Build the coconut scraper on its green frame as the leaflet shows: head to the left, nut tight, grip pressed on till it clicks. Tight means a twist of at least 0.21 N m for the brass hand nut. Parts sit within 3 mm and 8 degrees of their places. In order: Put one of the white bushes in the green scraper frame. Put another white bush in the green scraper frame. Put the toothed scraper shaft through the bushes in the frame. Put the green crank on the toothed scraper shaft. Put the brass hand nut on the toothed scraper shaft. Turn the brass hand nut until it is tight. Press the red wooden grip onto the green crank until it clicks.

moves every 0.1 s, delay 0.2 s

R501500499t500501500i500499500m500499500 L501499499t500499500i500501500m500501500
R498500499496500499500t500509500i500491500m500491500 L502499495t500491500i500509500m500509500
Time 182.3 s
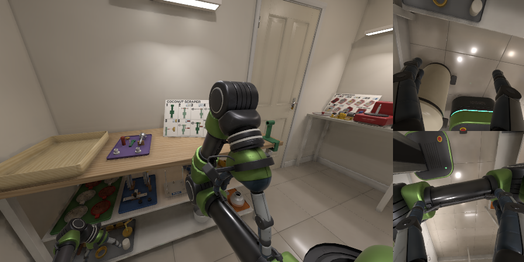C520 R522563302496600502464497593126t500425646i512574647m488574647e505587345 L377708357498600504590500543126t500575645i512426647m488426647e407635276 E475520

R495500500489499496500t500512500i500488500m500488500 L504499489t500488500i500512500m500512500
R487501501476498491500t500511500i500489500m500489500 L509499475t500489500i500511500m500511500
R479502502463497486500t500510499i500490499m500490499 L515499457t500489500i500511500m500511500
R471504503453496482500t500511500i500489500m500489500 L517496446502502505500t500489500i500511500m500511500
R467504505447495480500t500511500i500489500m500489500 L516490444504505512500t500489500i500511500m500511500
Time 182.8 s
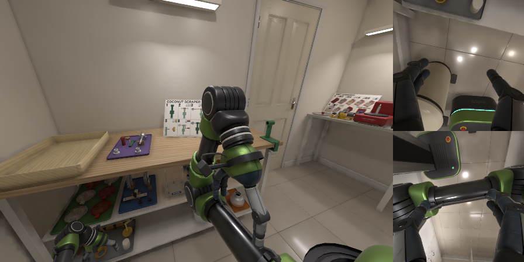C520 R519564302504598480463520591103t500439646i512559647m488559647e503597342 L380708351498600504590500543104t500561646i512440647m488440647e411643269 E475520

R464504506445494479500t500512500i500488500m500488500 L510479451506508523500t500489500i500511500m500511500
R462504508445493480500t500511500i500489500m500489500 L503469461507510533500t500489500i500511500m500511500
R459505510445493480500t500503500i500498500m500498500 L495459466506511541500t500489500i500511500m500511500
R457506511445493481500t500513499i500490500m500490500 L488450465503510545500t500489500i500511500m500511500
R454507513445494481500t500503500i500498500m500498500 L483443460498508546500t500497500i500503500m500503500
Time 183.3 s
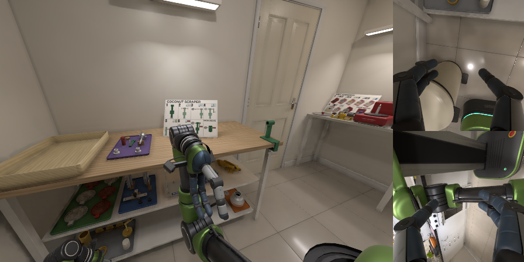C520 R505564303532553422472584546073t500455646i512544647m488544647e502628326 L382700333468594513590526535070t500544646i512457647m488457647e427662246 E475520

R453507515445495481500t500513498i500489499m500489499 L481440455494506544500t500487498i500510499m500510499
R451508518445497480500t500497500i500501500m500501500 L480439451491504541500t500496499i500503499m500503499
R449510521445499478500 L480441447488503538500t500487497i500510498m500510498
R447512524445501476500i500504500m500504500 L480442444485503536500t500503500i500499500m500499500
R445514526446502474500 L481444443483503534500t500504501
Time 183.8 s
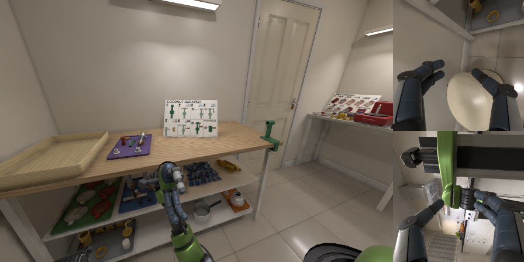C520 R486565309542474413498596471062t500460645i512539647m488539647e507651303 L374677315422562514563574523048t500532645i512467646m488467646e437668233 E475520

R443518528448503471500 L482446441480503533500
R441521530451504468500 L482448439477503533500
R439526526455502463500 L483452440473505533500
R438530520460498458500 L485457444469506533500
R438535511465492453500 L489468456470506529500
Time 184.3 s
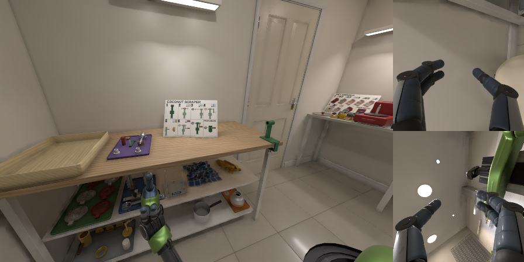C520 R462571322514412455526547416067t500458645i512541647m488541647e520664282 L366655292403524507524597496053t500536645i512465646m488465646e443670220 E475520

R441538502470488451500 L494480471474506524500
R447543498473485449500 L498490485482504516500
R455547498474485448500
R464554504475487447500 L500498498495501504500
R473561510476488446500
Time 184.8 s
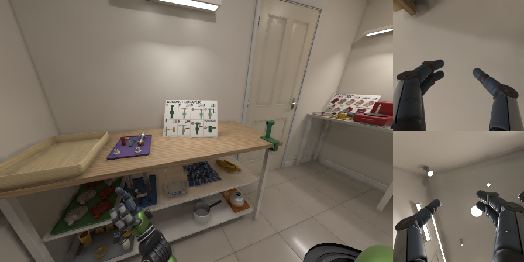C520 R437587326454411493549481415067t500458645i512541647m488541647e535669269 L363646280401497512493593465053t500536645i512465646m488465646e448670208 E475520

R479568510479486446500
R483573505483480447500
R488572499487472450500
R493566495489464454500
R499551495491463462500
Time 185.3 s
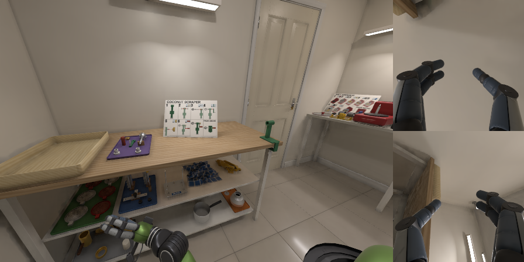C520 R425616329407464495531429437067t500458645i512541647m488541647e536669270 L362646280401496512492592463053t500536645i512465646m488465646e448670208 E475520

R504533497494467471500
R506517499496476482500
R505506500498486490500
hold
hold
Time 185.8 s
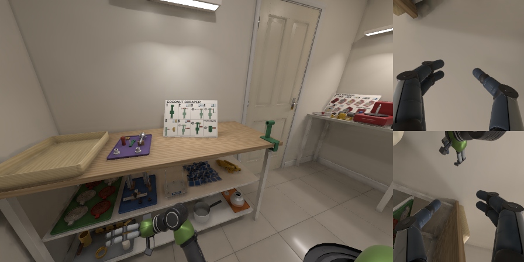C520 R426631327409498459522414455067t500458645i512541647m488541647e526664286 L362646280401496512492592463053t500536645i512465646m488465646e448670208 E475520

hold
hold
hold
hold
R500499499
L501499499
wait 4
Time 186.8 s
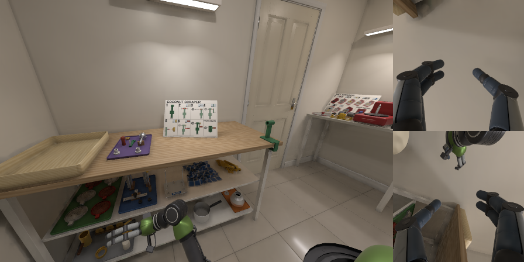C520 R426631327410500457522413455067t500458645i512541647m488541647e525664287 L363646280401496512492592463053t500536645i512465646m488465646e448670208 E475520

R501497499 L500497500
R501493499e500494500 L500493500e500494501
R501488500e500489500 L500488499e500489501
R500484500e500483500 L501484499e500483500
R500480500e500480500 L501480499e500479500
R500475499e500476500 L501475500e500476500
R501470499e499473501 L500471500e499473502
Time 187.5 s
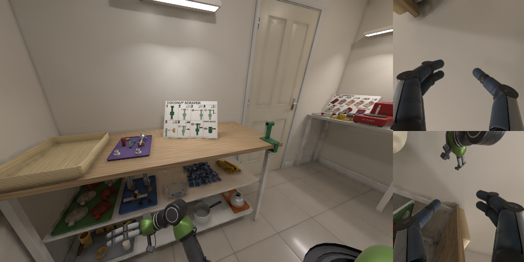C520 R426631327410500457522413455067t500458645i512541647m488541647e525663287 L362645280401496512492592463053t500536645i512465646m488465646e448669208 E475520

R501466499e498471502 L500466499e499472503
R501467500e499471502 L500467499e499472503
R500468500e499471502 L501468499e499472502
R500471500e500472501 L501470500e500472501
R500471499e500472500 L501471500e500472501
